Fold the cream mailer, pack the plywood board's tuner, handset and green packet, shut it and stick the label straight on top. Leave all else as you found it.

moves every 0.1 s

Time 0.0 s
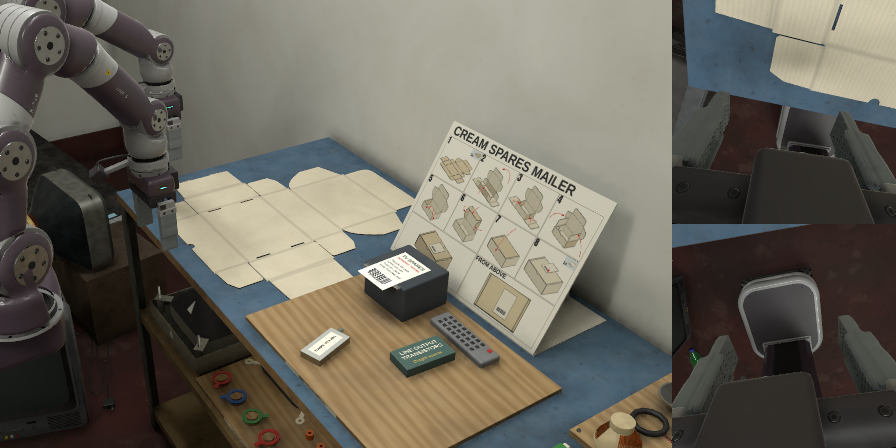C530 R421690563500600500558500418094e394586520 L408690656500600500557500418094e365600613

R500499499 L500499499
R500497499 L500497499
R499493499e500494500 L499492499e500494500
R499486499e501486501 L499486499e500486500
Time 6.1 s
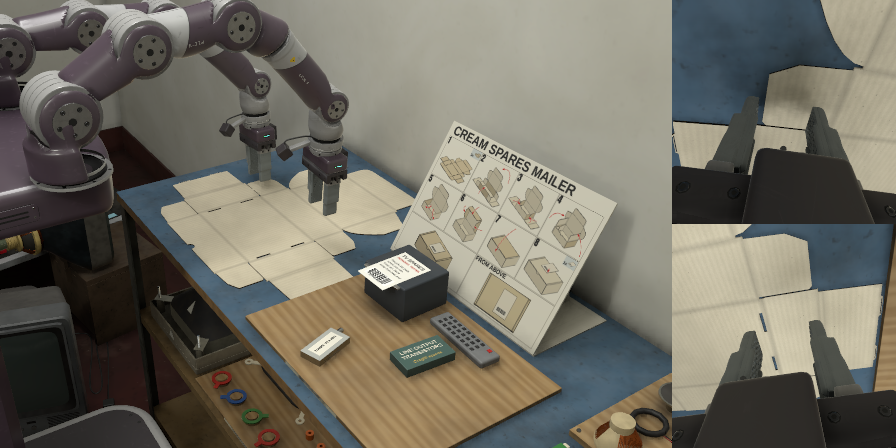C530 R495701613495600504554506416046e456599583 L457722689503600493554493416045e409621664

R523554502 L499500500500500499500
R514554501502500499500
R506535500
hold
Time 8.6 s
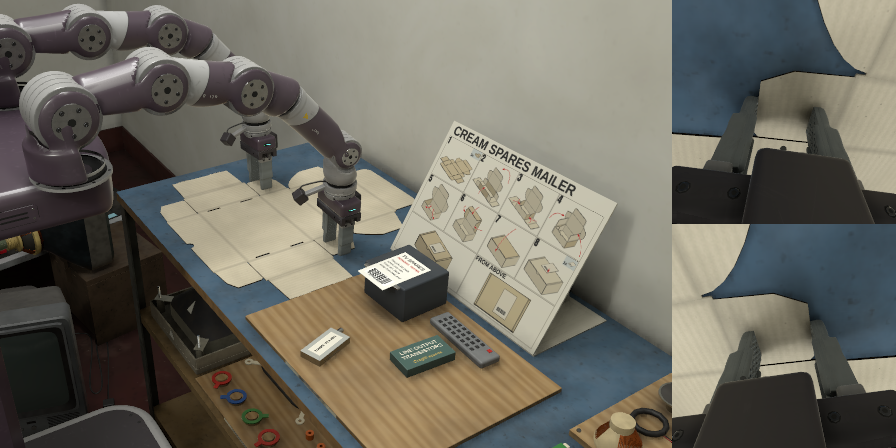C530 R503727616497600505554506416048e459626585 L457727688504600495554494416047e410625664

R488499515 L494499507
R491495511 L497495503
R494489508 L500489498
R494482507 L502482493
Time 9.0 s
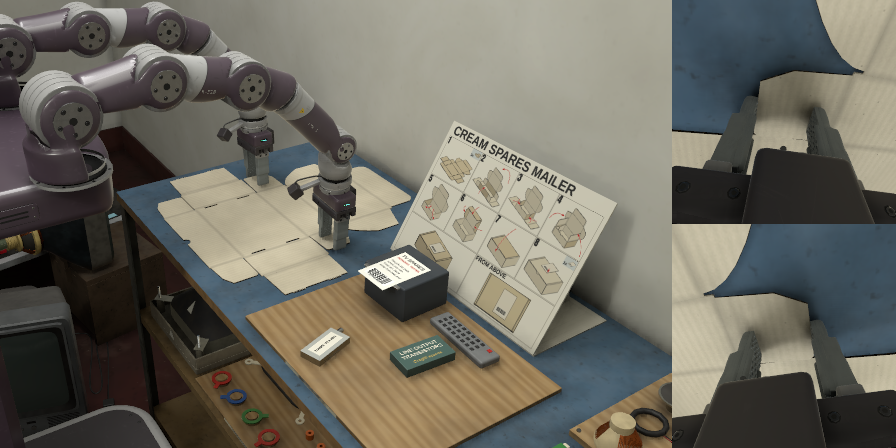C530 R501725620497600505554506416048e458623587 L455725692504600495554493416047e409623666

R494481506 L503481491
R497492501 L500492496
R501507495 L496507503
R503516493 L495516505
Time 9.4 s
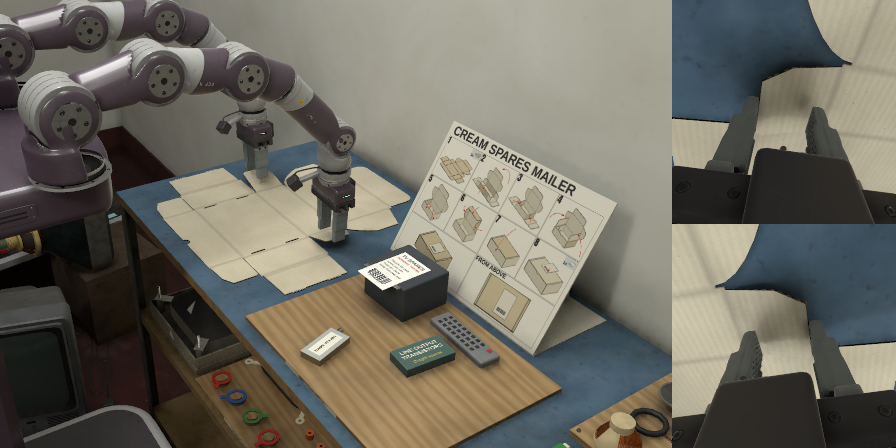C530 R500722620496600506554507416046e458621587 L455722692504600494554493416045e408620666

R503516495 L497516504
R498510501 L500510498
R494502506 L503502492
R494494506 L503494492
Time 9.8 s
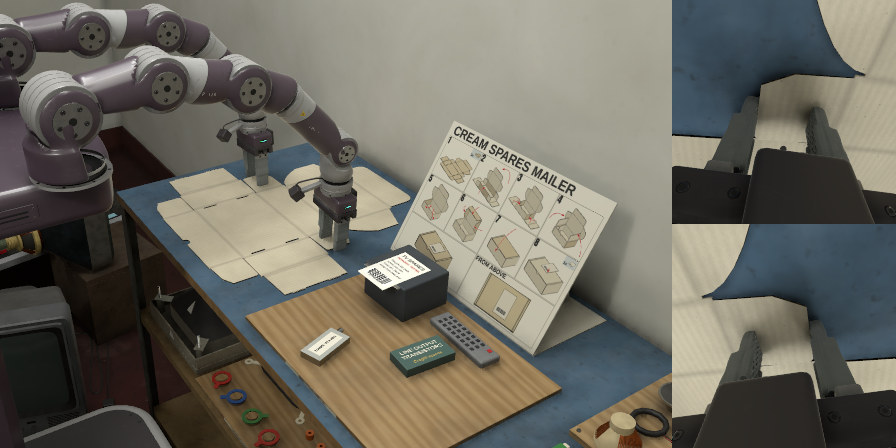C530 R501727620496600506554507416047e458625586 L455727692504600494554492416047e408625666

R495488505 L502488494
R495483506 L503483493
R493480508 L505481491
R491478511 L507479488
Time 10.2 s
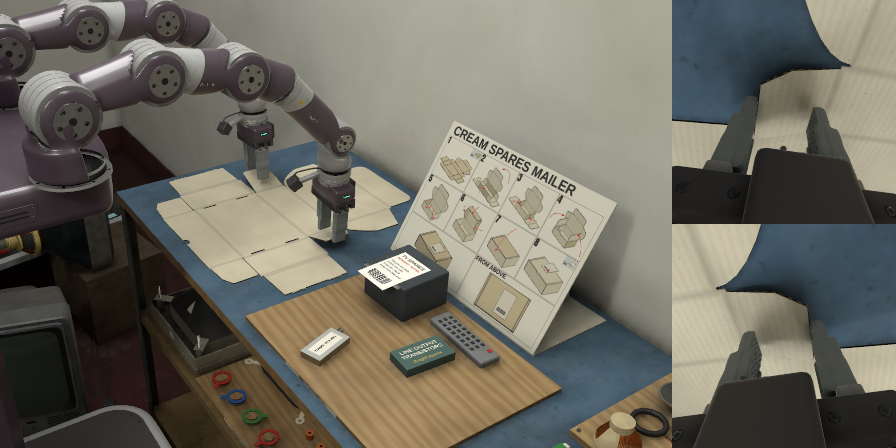C530 R500721621497600505554506416047e458619587 L456721691504600495554494416047e409618665

R489478514 L509478484
R486480519503500502500 L512479480498500498500
R484482523504500503500 L515482476496500498500
R482484526507500504500 L517484473493500496500
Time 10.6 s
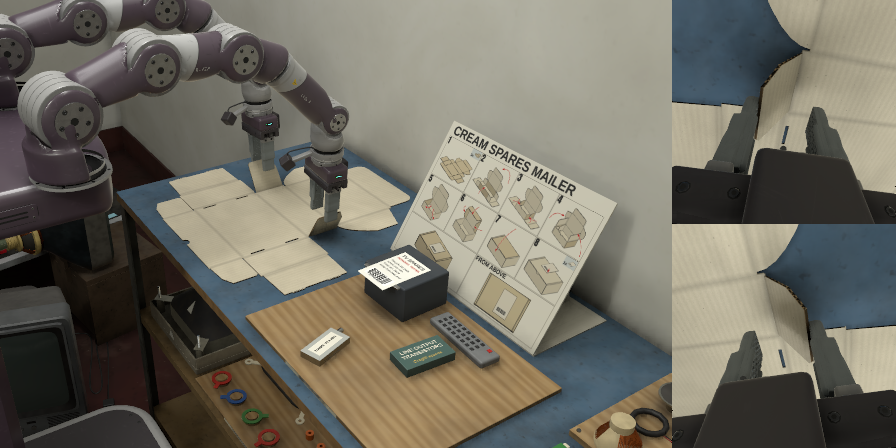C530 R495712628495600508554509416046e455612590 L460712683505600492554491416045e411611661

R480489528509500506500 L518489471491500494500
R479498528510500507500 L519498470490500493500
R480508528510500507500 L518507471490500493500
R483517524510500507500 L515517475489500493500
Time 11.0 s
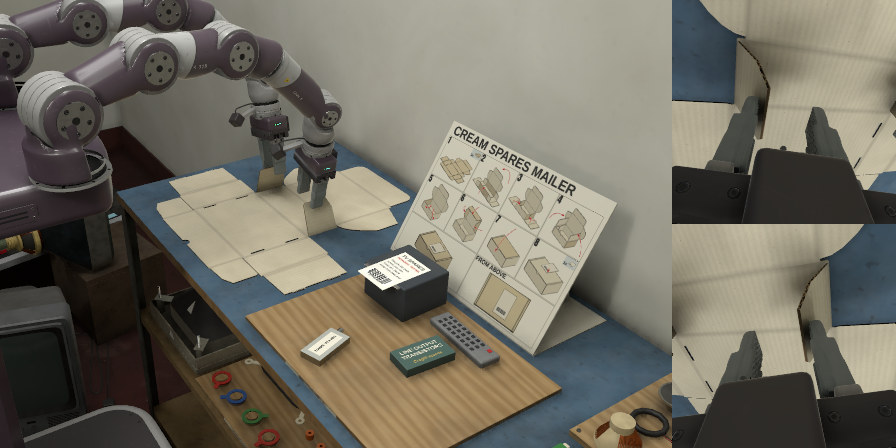C530 R487711640487597521553525419046e453613593 L468711671513597480553476418045e412612658

R487523518511500507500 L512523480489500493500
R491525511510500506500 L507525487490500493500
R495523505509500505500 L503523493492500494500
R498514501506500503500 L500515497495500496500
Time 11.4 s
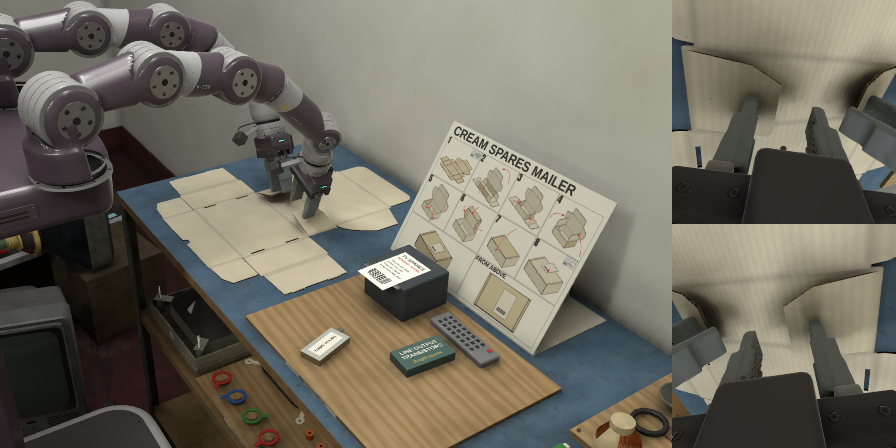C530 R484720646479592532550538422045e454625592 L472720665520592468550462422045e412624659

hold
hold
R502480493494500496500 L494480506506499504500
R505459486488500492500 L488459511512499508500
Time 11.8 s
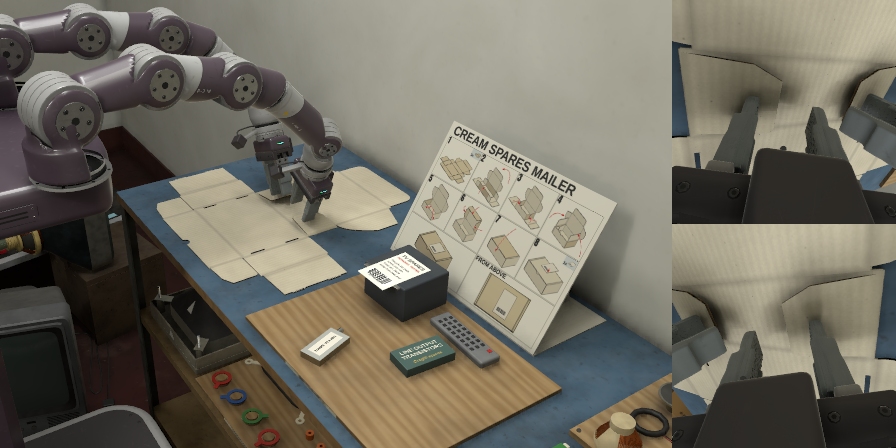C530 R484720645479592532550538423046e454623592 L472720666521592468550462422045e412622660

R501451479488500492500 L479452510513500508500
R492461470490500494500 L469461505510501507500
R484481460492500495500 L457481500507500506500
R478500453493500496500 L448500498506500505500
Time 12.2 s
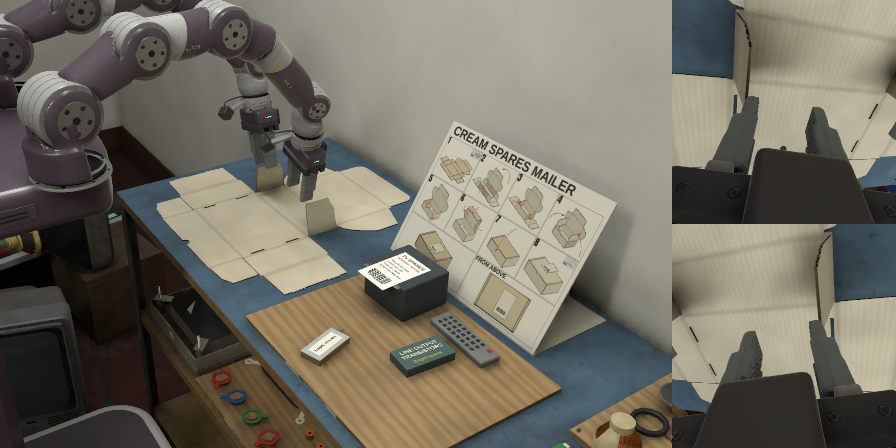C530 R482705634489597519553522418046e450600591 L460705669513598482553478418045e410599657

R475511449494500498500 L443510496505501504500
R474513448495500498500 L442512496504501504500
R474513448495499497500 L442513496504500504500
R473513448495500497500 L442514495504500503500
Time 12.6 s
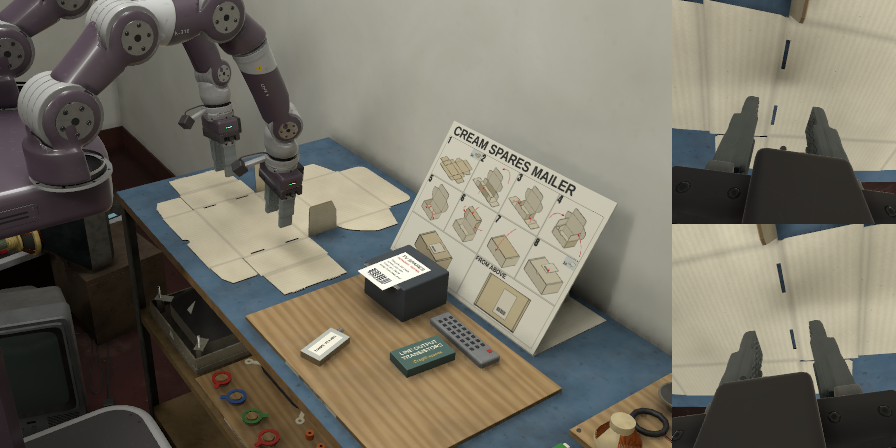C530 R471710613493599513554515417046e448593585 L437710668508599488554486417045e404591658

R473516450495500498500 L443517494504500503500
R472520452496500498500 L445520492503500503500e493506509
R471525456497500499500 L449525490502500502500
R472527462 L453527489502500502500
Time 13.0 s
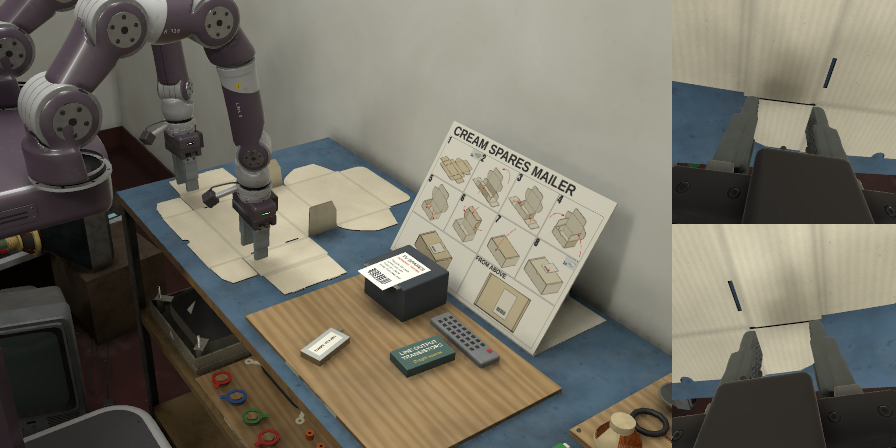C530 R460719594495600508554509416046e446595579 L415719665505600492554491416045e399594661

R481518475498500500500 L469518491
R491506489 L486507495
R498501498
hold
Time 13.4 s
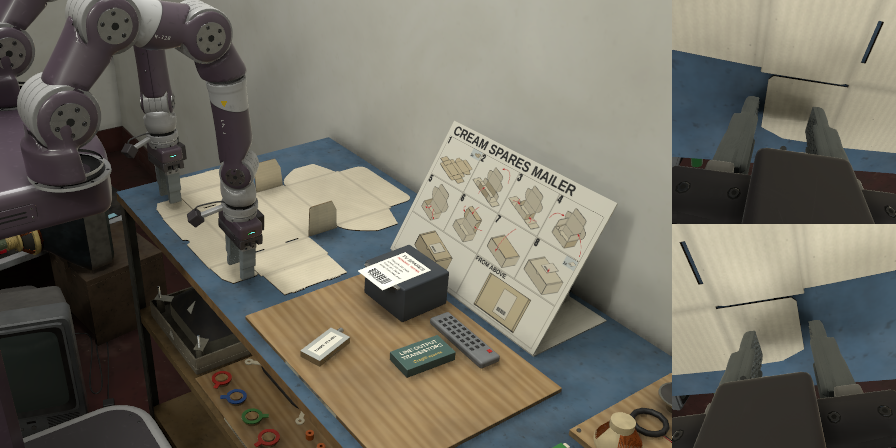C530 R455724588495600507554508416046e445599576 L407724663505600494554492416045e394598660

hold
hold
hold
R499499499 L498499499
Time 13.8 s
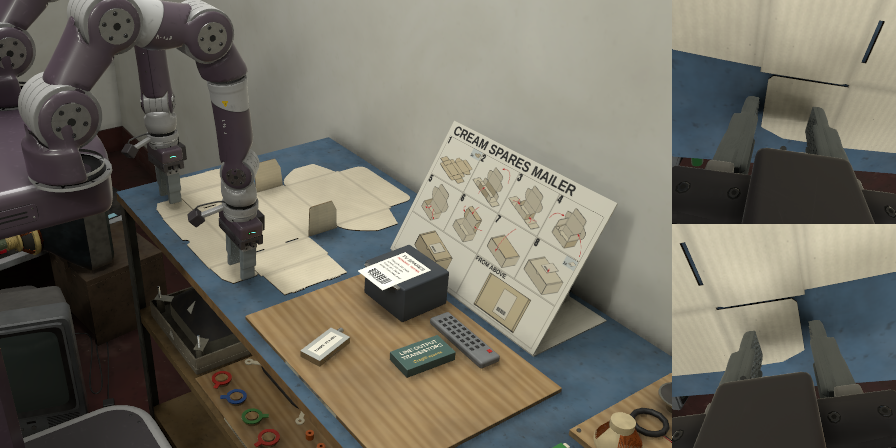C530 R455724588495600506554508416046e445599576 L407724663504600494554492416045e394598660

R499499499 L499499499
L499499499
hold
hold
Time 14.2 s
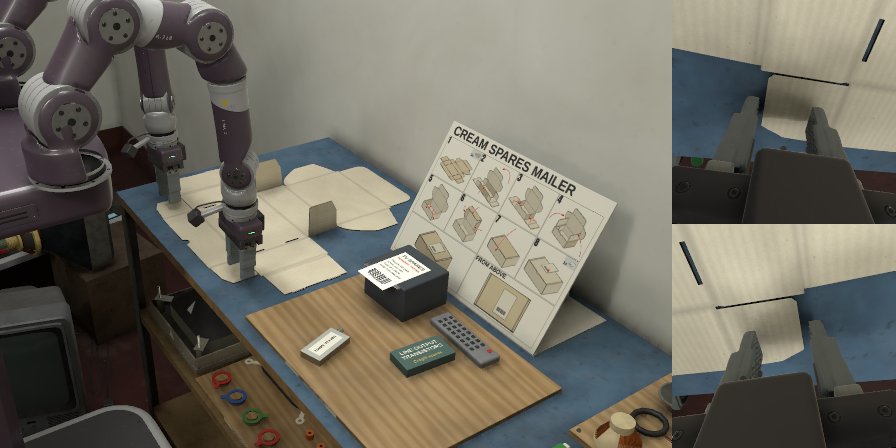C530 R455724588495600506554508416046e445599576 L407724663504600494554492416045e394598660

R499507501 L499508499
R497514502501500499500 L500515498
R495511505 L502511495
R494501508 L504501492
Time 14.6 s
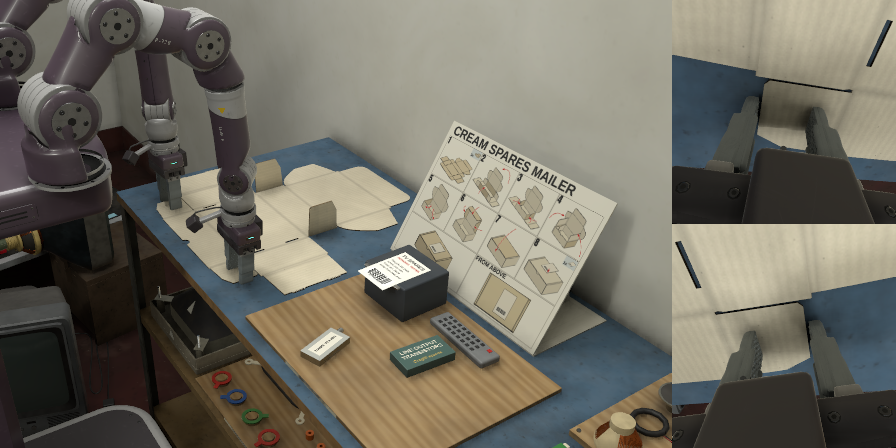C530 R453727589496600507554508416046e443602577 L407727662504600494554493416046e395602659

R495495506 L504495493
R497489504 L503489495
R496483506 L503483493
R495481507 L503482492
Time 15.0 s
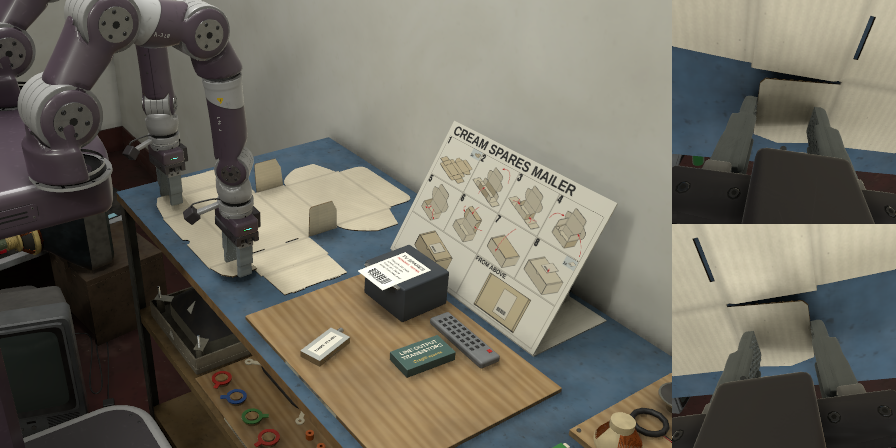C530 R453724590497600506554506416048e443598578 L408724661503600495554494416048e396598657

R498492502 L500492497
R502507496 L497506503
R504515494 L497515506
R504516496 L497516505
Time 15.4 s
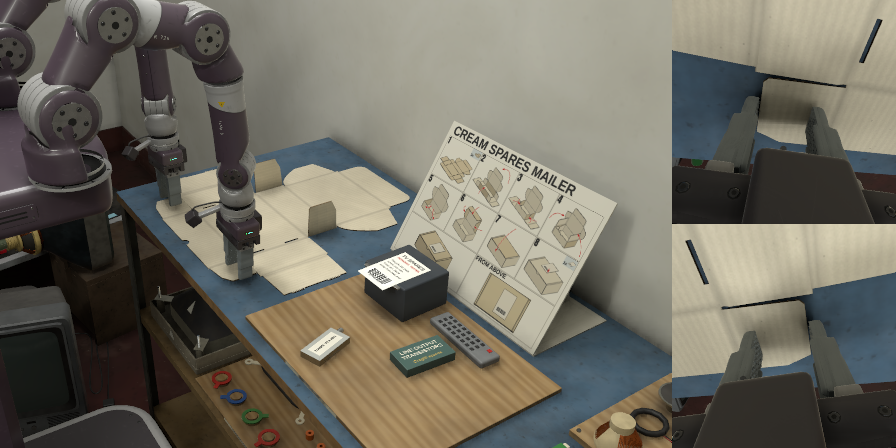C530 R453725589496600506554508416046e443600577 L407725662504600494554493416045e395599659

R499510501 L500510498
R495502506500500500500 L504502493
R494494506 L504494493
R496488504 L503488494
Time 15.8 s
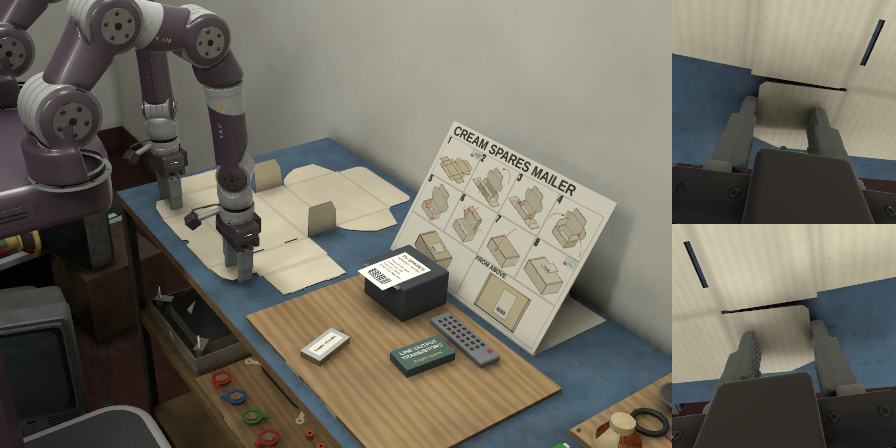C530 R453726590497600506554507416048e443601578 L408726661504600495554494416048e395601658

R496483506 L504483493
R495481508 L505480491
R492479511 L507479488
R490478515 L510479485
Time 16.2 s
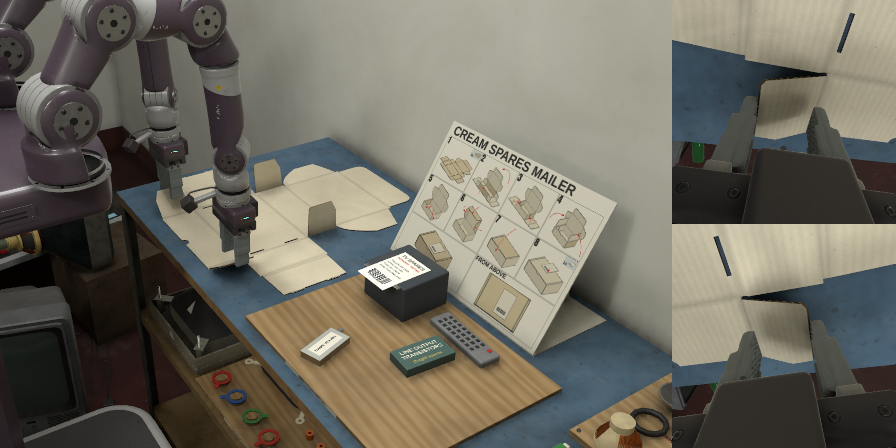C530 R451717592497600505554506416047e442593580 L409717659503600495554494416047e397593656

R487479520503500502500 L513479480497500498500
R485481524505500503500 L516481477495500497500
R483484526507500505500e484491501 L518484474493500495500e498491492
R481489528509500506500 L519490471491500494500
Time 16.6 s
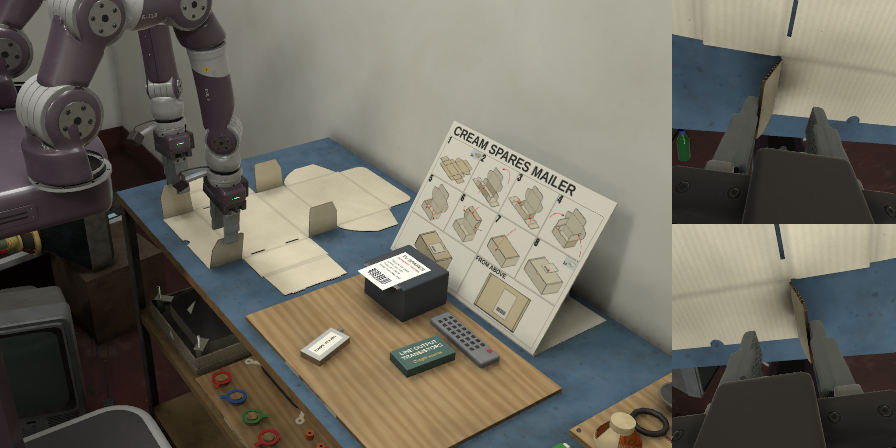C530 R445710603493599512553514417046e436587582 L416711649508599488554486417045e398586650

R480498529510500507500 L519499470490500493500
R480507528511500507500 L519507471489500493500
R483516524511499507500 L516516475489500493500
R487522519511500507500 L512522481490500493500
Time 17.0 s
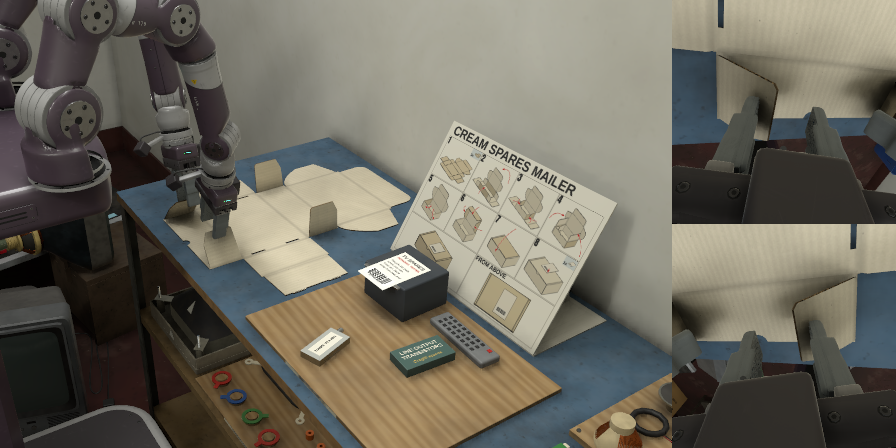C530 R438715614483595526552531420046e431594581 L423715637516595474552469420045e397592646

R492524512510500507500 L507525488491500493500
R496522505508500505500 L503523494492500494500
R498514501505500503500 L500514497495500496500
L499504499498500498500
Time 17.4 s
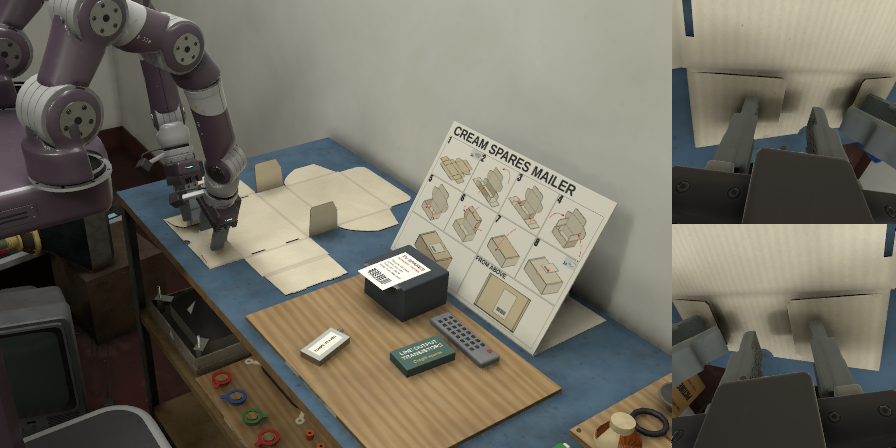C530 R436722616477591535550541424045e432605579 L425723635522591465549459423045e396603648

hold
hold
R504479492494500496500 L496479505506500504500
R510458485488500492500 L493457511512500508500
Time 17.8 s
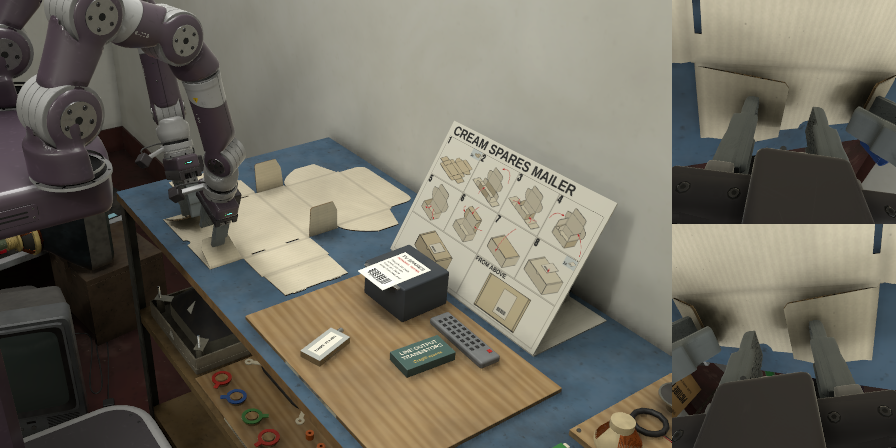C530 R438717615481594530551535422046e431601579 L424717637519593470551465421045e396599647

R518450483488500491500 L493450520513500509500
R525458482490500493500 L493458529510500507500
R538474479491500495500 L495475543508500506500
R548489476492500496500 L496490554507500506500
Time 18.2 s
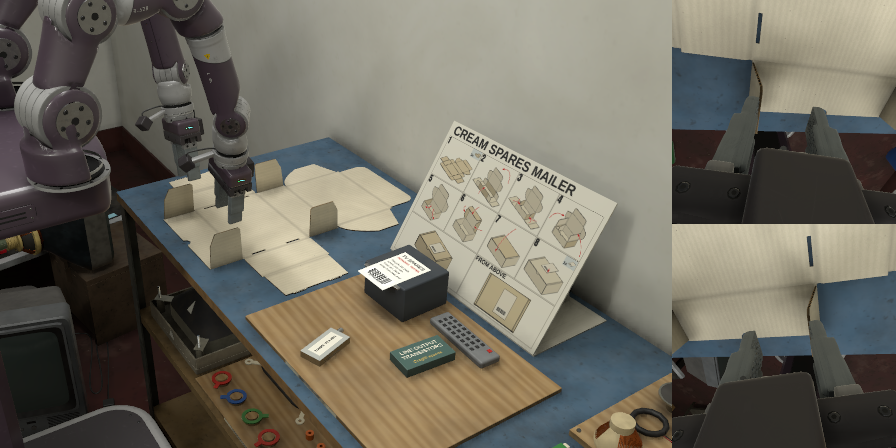C530 R447702607489598518553521418046e434582579 L422702648512598483553479418045e396580649

R553499473492500496500 L496499559507500505500
R553503472493500496500 L495503559507500504500
R551509471495500496500 L493509558506500504500
R549516471496500496500 L492516556505500503500
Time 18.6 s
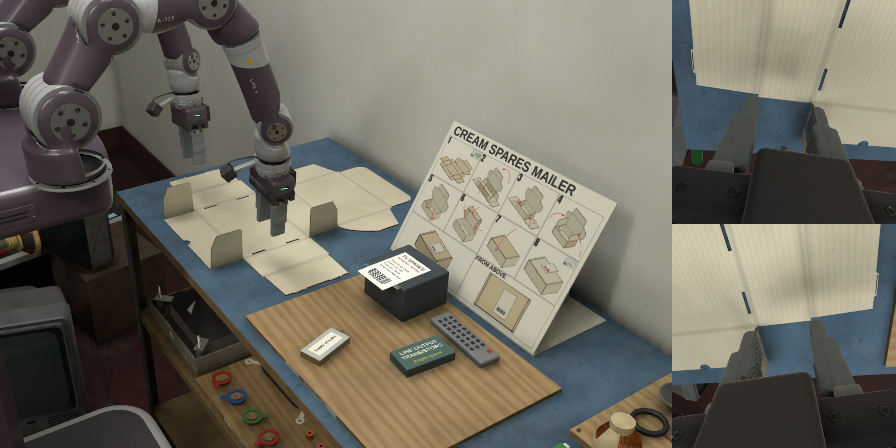C530 R472705595494599509554511417046e447584575 L421705675505599491554490416045e396582662

R546524473 L493524553
R543531475 L494531549
R535539479 L494540539
R525543483499500499500 L495543529
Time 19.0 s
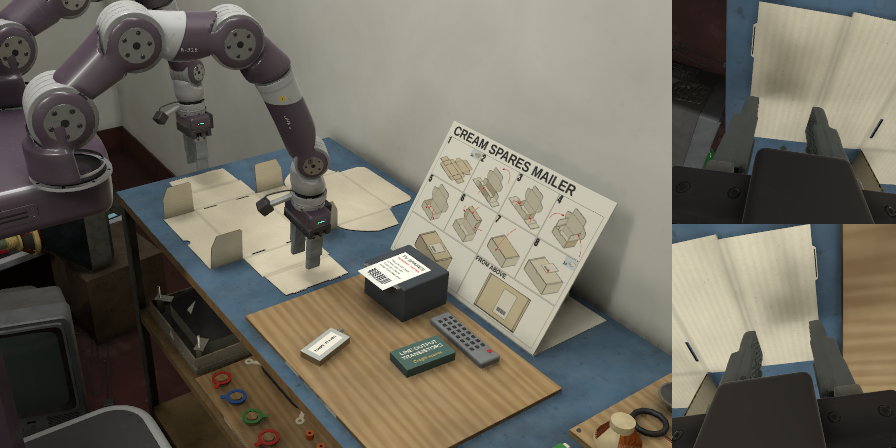C530 R488719586495600507554509417046e458599569 L419719694504600492554491416045e394597675

R513529490 L496529516
R504511496
R500500498
hold
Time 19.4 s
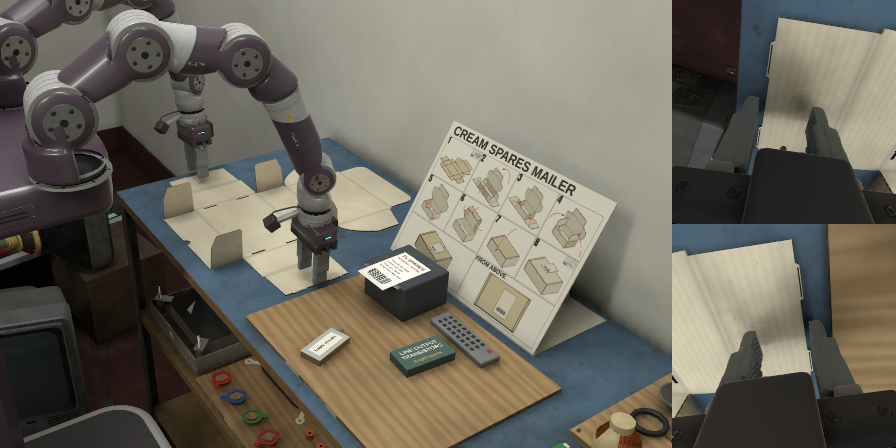C530 R490724584495600507554508417046e461606568 L418724697504600493554492416045e394605678

R500501499 L499501500
R500507500 L500507500
R500512501 L501512499
R497509504 L503509494
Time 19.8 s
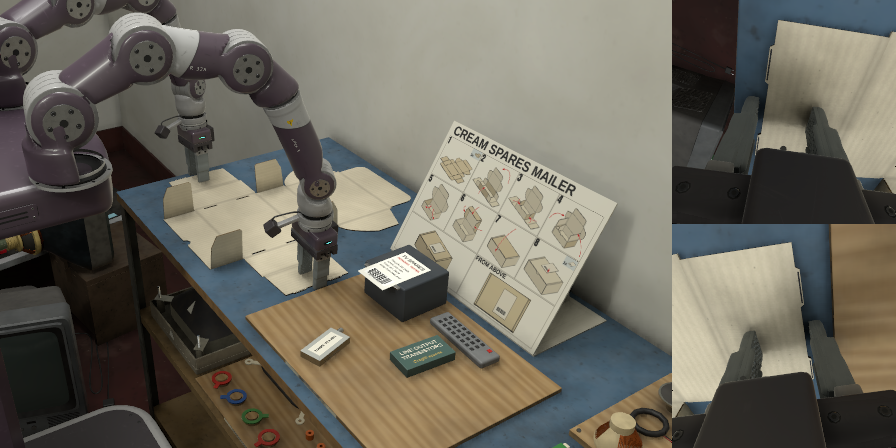C530 R491727584496600507554508416046e462609568 L419727696504600493554492416046e394607678

R494501507 L505501491
R494497506 L504497493
R497493503 L501493496
R499495499 L498495499499500500500
